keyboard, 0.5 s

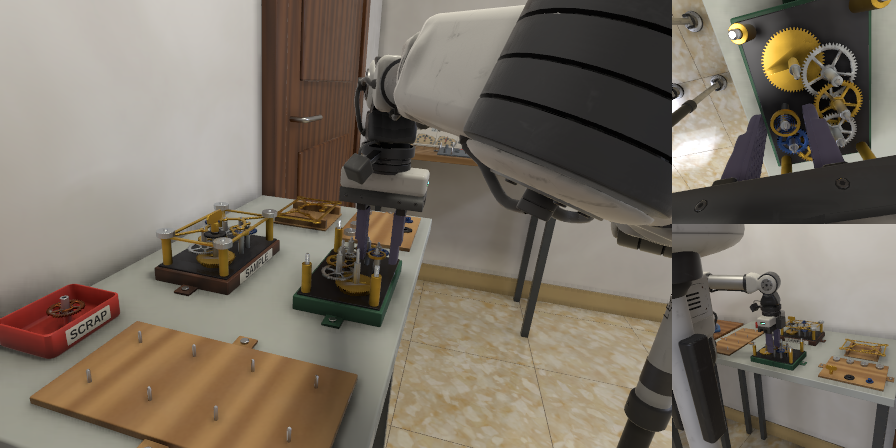R 72 229 550, 0 100 0, -96 0 29, 35. Base. Camera 294, 2 33 94, 100 -6 0

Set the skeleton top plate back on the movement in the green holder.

> r19 x2
